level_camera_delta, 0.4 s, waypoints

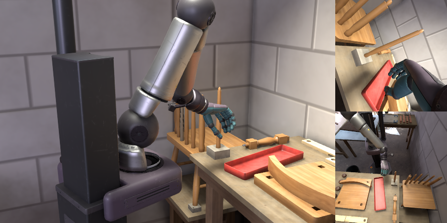R 195 453 1322, 45 88 -12, 59 -20 78, 31, tips 15 24 124, 21 70 125, 4 70 125, -12 70 122, -28 73 110. Base. Camera 595, 0 27 96, 100 1 0

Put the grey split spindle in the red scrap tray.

R410522631484464454500t500500500i500499500m500500500r500500500l500501500 B500500500
